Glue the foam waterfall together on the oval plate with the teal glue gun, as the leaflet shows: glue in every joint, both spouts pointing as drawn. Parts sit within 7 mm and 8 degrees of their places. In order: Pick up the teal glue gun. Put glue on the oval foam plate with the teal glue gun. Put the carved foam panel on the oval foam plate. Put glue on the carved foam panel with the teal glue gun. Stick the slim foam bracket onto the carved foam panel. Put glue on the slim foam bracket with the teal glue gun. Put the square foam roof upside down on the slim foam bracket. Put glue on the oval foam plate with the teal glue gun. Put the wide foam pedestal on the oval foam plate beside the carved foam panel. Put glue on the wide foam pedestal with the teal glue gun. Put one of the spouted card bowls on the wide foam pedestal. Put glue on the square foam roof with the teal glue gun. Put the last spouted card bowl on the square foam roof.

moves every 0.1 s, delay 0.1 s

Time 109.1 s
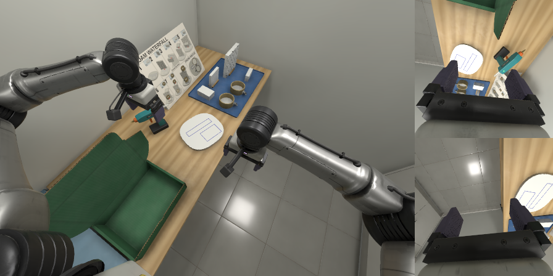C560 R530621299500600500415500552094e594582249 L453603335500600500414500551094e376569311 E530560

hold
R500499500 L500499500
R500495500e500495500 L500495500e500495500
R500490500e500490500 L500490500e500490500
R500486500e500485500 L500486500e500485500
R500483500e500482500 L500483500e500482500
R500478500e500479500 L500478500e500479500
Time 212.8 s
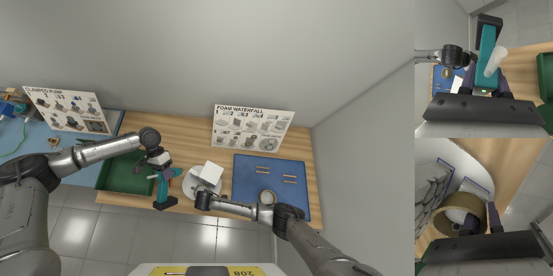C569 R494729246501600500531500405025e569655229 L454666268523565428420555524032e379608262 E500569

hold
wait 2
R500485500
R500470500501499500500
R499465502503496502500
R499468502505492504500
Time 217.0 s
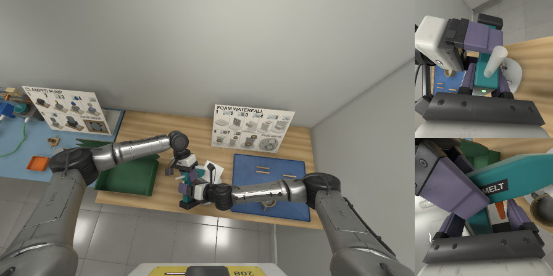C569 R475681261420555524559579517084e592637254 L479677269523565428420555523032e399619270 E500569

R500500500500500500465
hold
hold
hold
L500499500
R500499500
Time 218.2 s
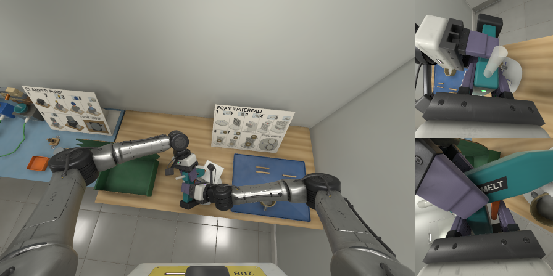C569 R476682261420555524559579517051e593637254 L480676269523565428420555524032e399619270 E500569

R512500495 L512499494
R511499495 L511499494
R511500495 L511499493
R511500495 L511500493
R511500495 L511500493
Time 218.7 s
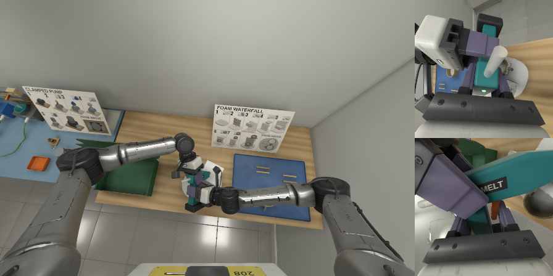C569 R483682258420555524559579517051e599636250 L486676265523565428420555524032e403621271 E500569

R511500495 L511499494
R511499495500499500533 L511499494e508500504
L507499496
hold
hold
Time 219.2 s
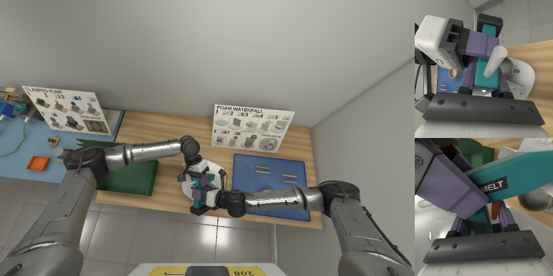C569 R487681260420555524560579516057e603634251 L490676267523565427420555524032e406621277 E500569

hold
hold
L500499500
hold
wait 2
R511493497
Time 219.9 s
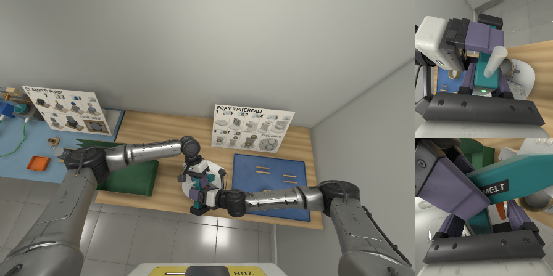C569 R487681255420555523559579517084e603635248 L491676263523565428420555524032e406621272 E500569

R523486493 L499498500
R533482491499501497500 L495491497
R536483490498501493500 L489482495500499501500
R539491492496501489500 L485471498503495504500
R544501494495501485500 L487463502505490507500
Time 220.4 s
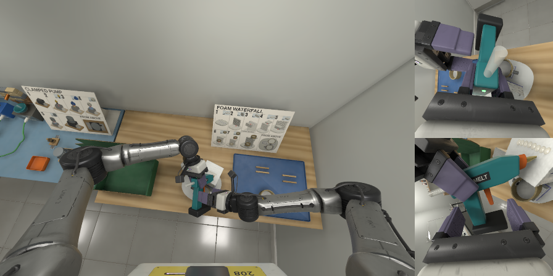C569 R500674256424561524564575514084e616624250 L487671266523566428419553524032e400618277 E500569

R549512496494501483500 L489460509507487509500
R551519497495501484460 L489464515507486509500
R551524498495501485460 L490471523508486509500
R550526498495501486460 L491478528508486509500
R548528499495501487460e514480498 L493486534508486510500
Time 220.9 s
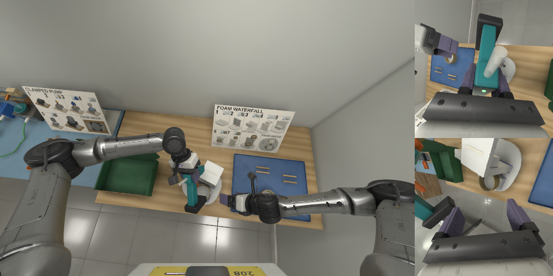C569 R526682250444581518582556508077e628611245 L482655268527579445408537509032e391606274 E500569

R548530500496501487460 L494493539508486510500
R546532500496501487461 L495500543508486510500
R545533499495501487500 L496505545509485509500e505488509
R543534500495501487500 L496512546509485509500
R542536501496501487500 L496516548508486509500
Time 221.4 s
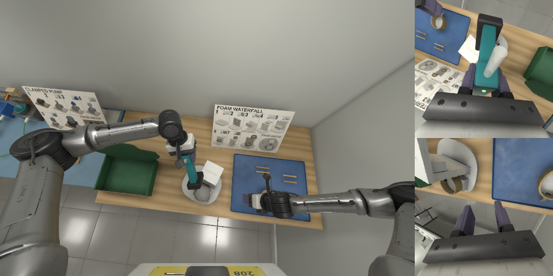C569 R549698253464592512593536501032e631605247 L479653294523591466403521490032e393599284 E500569

R541538500495501486500 L496521548508486510500
R538539500495501486500 L495524547509486510500
R532538501495501485500 L495527543509486509500
R526536500495501485500e485517508 L495528538507487508500
R517530500496501487500e486518504 L495526530506489507500
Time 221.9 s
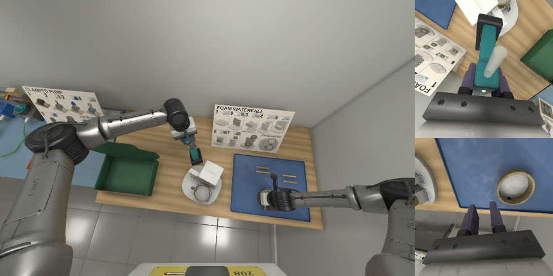C569 R568718253488599504599513498025e626610251 L477666317513598486406508467032e402601287 E500569

R510523499497501489500e486517503 L496522523505492506500
R504513500498501494500e491510503 L498513512503495503500
L499505505
L500500501500500500500
R500499500
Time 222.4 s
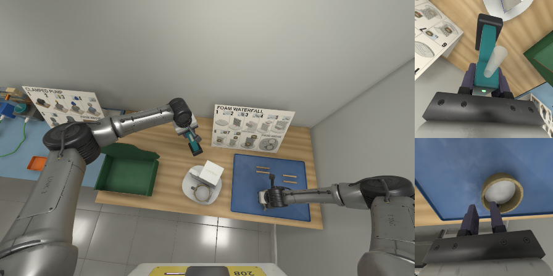C569 R573726249500600500600500497025e623615249 L476674322508599493410504457032e406603283 E500569

R500502500
R500512500500502500500
R500522501500503500500
R499527501
R500526501500501500500
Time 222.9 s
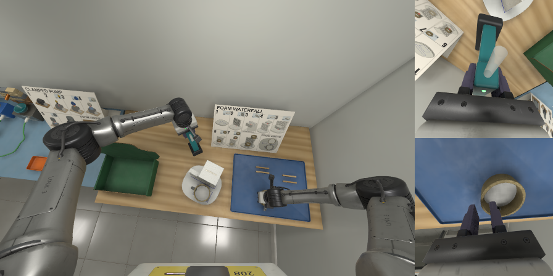C569 R572732253500600500600500493025e619619252 L476673326507599493409504458032e406603288 E500569

R500523500
R500517500
R500509500
hold
hold
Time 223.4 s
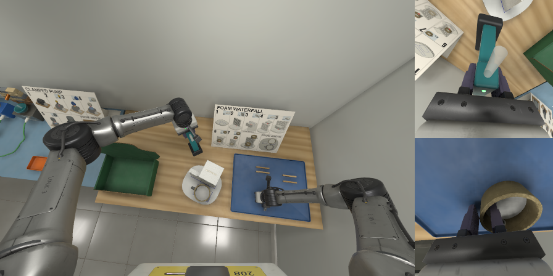C569 R573741250500600500600500494025e615624248 L476674321508599493410504458032e406603283 E500569

R500500500500500499497
hold
R500500500500500500500
R500500500500500500497
hold
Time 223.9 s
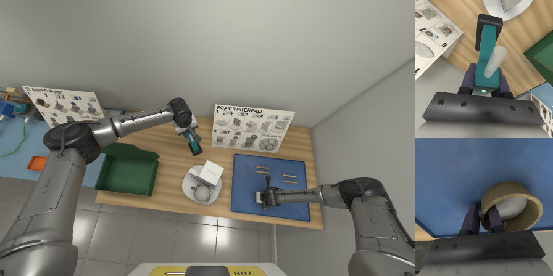C569 R573741250500600500600500494022e615625248 L476674321508599493410504458032e406603283 E500569

R500500500500500500497
hold
R500500500500500500497
hold
R500500501500500500497
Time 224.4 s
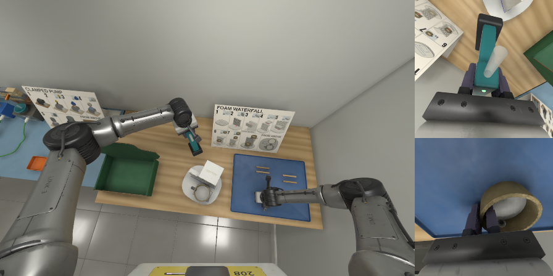C569 R572741253500600500600500493013e614624251 L476673326508599493409504458032e406603288 E500569

hold
R500500500500500500497
R500500500
hold
hold
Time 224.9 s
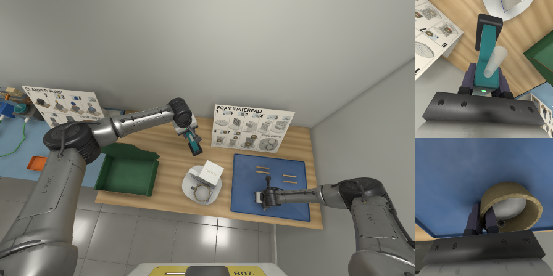C569 R573741249500600500600500494010e615625248 L476674321508599493410504458032e406603283 E500569

hold
R500489500
R499477501
R493466503500501500500
R485462506500502500500
R474460510500503500500 L500499500501500500500
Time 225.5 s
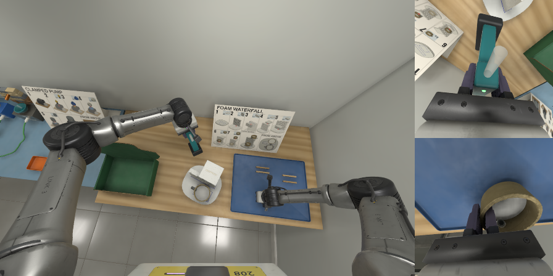C569 R572732253500600500600500492010e618619252 L476673326508599493409504458032e406603288 E500569

R466461513
R460462516500502500500
R458464517500502501500
R457467517500502500500
R456469517500502500500
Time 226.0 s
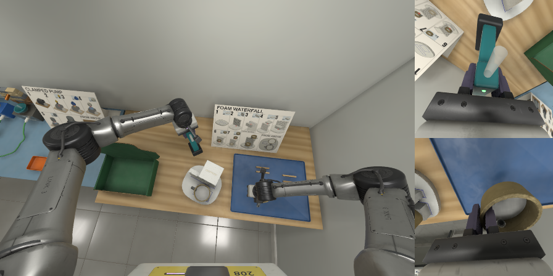C569 R553711257500600500599500489010e616614258 L476674321507600494410504458032e406603283 E500569

R454470517
R454471518500501500500e471498527
R454472518500501500500e468498528
R454474519500502500500
R453475518
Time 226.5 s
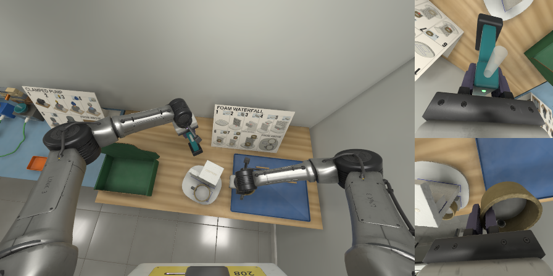C569 R529696270500600500599500485010e601614274 L476673326507600494409504458032e406603288 E500569

R452476518500502500500
R451479520500502500500
R452482519500502500500
R455487518500502500500
R460493516500502500500
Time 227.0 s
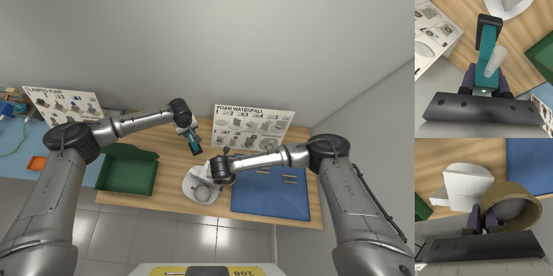C569 R505685276500600500598500483010e580614281 L476673321507600494410504458032e406603283 E500569

R469504512500503501500
R478512508
R490511504
hold
hold
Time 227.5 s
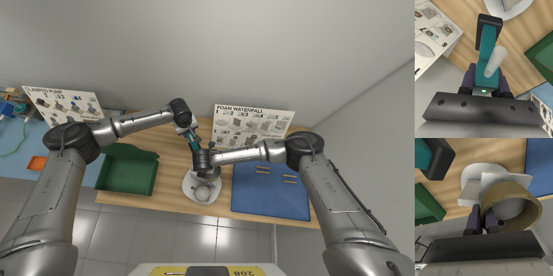C569 R493688280500600500598500480010e571616282 L476673321507600494410504458032e406603283 E500569

R501500500500501500500
hold
hold
R500504500
R500509500
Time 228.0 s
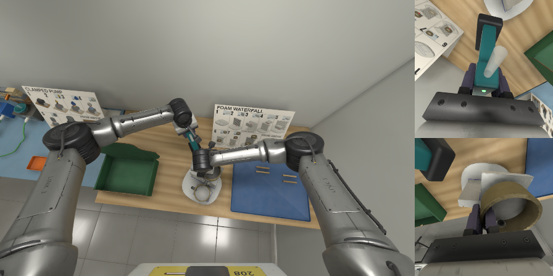C569 R493688280500600500598500479010e571617282 L476673321507600494410504458032e406603283 E500569

R500511499
R500510499
R500508500
R500506501
R500503500
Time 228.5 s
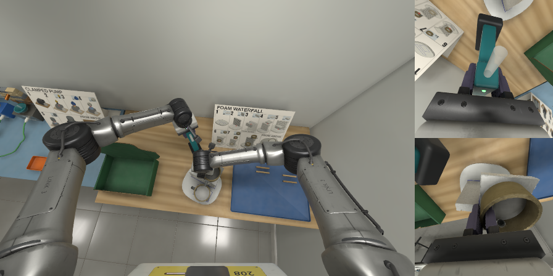C569 R493693280500600500598500479010e570619280 L476673321507600494410504458032e406603283 E500569

hold
R500501500
hold
hold
R500501500500500500515
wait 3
R500501500
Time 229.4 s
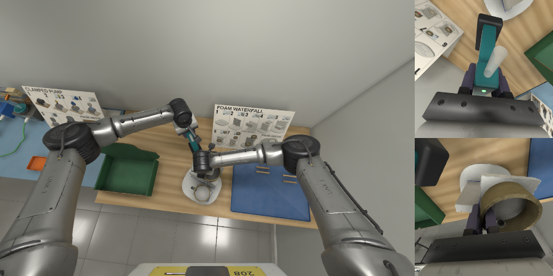C569 R493693280500600500598500479019e570619280 L476673321507600494410504458032e406603283 E500569

hold
hold
hold
R500486500 L499507500502496502500
R501472501 L499516501504492505500e506504500
R506461504 L499524501506489507500e511508500
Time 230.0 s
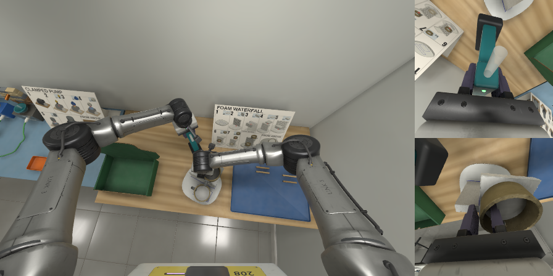C569 R493690280500600500598500479025e571617282 L475675321506600496411503454032e407604283 E500569

R514460508 L499527502508487508500e514511500
R527468516 L498530501508486509500
R539480523 L499531501509485510500
R546488526 L499530501509485510500
R547492527 L498530501509485510500
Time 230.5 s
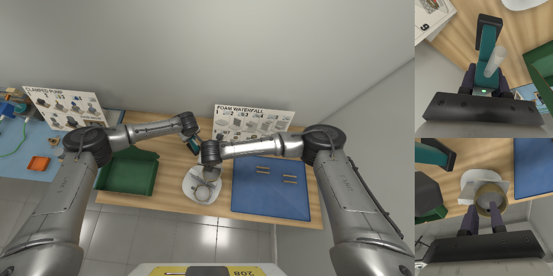C569 R506675288500600500598500479025e587606284 L475691323489599511424499434032e416612282 E500569

R547494527 L497529501508485510500
R546495528 L498528500508486509500
R544495526e530482491 L498525500508487508500e524514496
R540495523 L498523500507489508500
R534495520 L499522501505493505500
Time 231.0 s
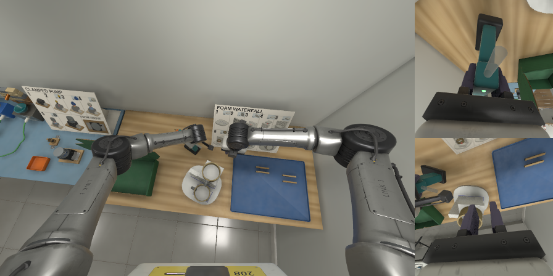C569 R529671305500600500598500478025e604597282 L473705327469593520443499418032e428620284 E500569

R528495516 L500523500502496502500
R516497510 L499520499
L499514500500500501500
L500507500
hold
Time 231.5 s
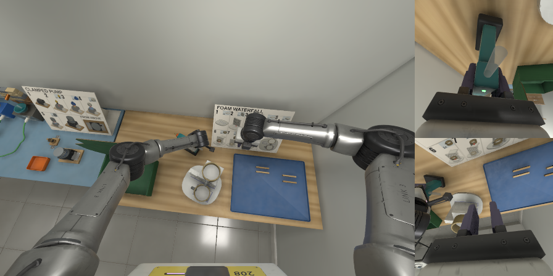C569 R538670310500600500598500478025e609594280 L473715327465591522447500415032e434625281 E500569

hold
hold
L500501500500500499530
hold
L500501500
hold
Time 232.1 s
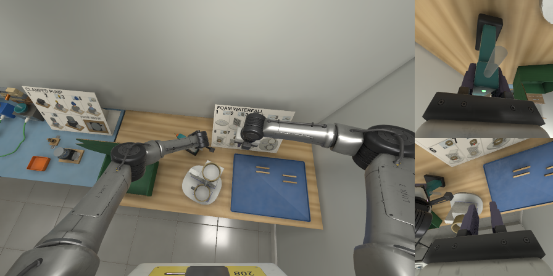C569 R538670307500600500598500479025e609594277 L473715323464591522448500415032e435626276 E500569

hold
hold
hold
hold
L502495499
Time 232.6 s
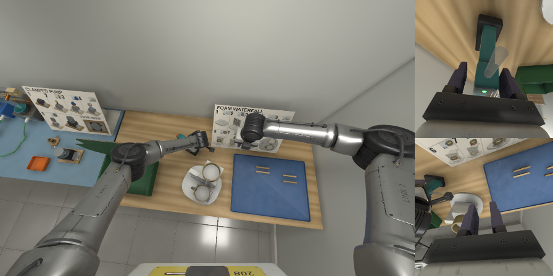C569 R538670307500600500598500479025e609594277 L473716323465591522448500415062e435626276 E500569

L506485496
L510474494
L513466493e490485511
L514464492e493483512
L514465492
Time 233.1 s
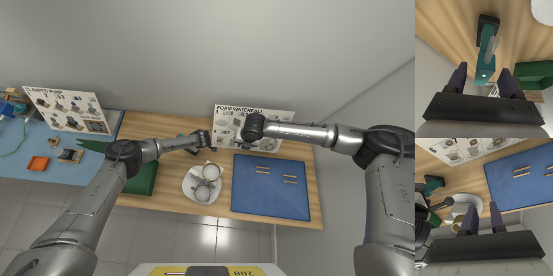C569 R538670306500600500598500479025e609594277 L478704320465591522447500415062e430620280 E500569

L512469493
L511473493
L508480495
L504490498
hold
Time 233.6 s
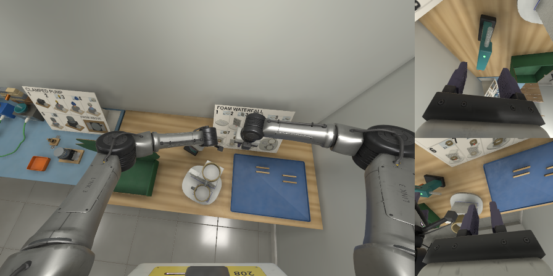C569 R538670307500600500598500479025e609595277 L483691317465591522448500415062e428616283 E500569

hold
hold
hold
hold
hold
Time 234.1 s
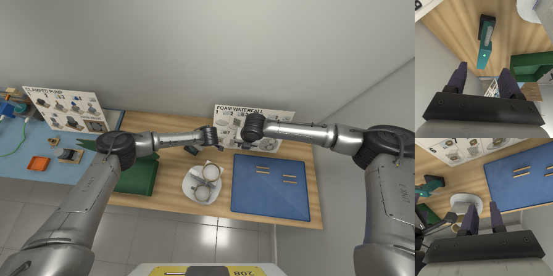C569 R538670307500600500598500479025e609595277 L483691317465591522448500415062e429616283 E500569

hold
hold
hold
hold
hold
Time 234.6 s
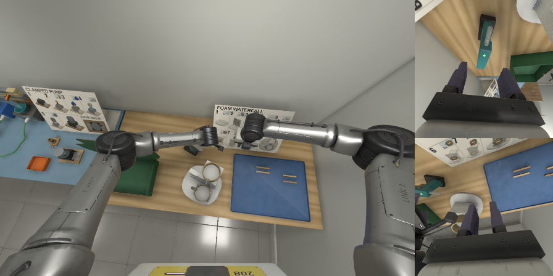C569 R538670307500600500598500479025e609595277 L483691317465591522448500415062e429616283 E500569

done
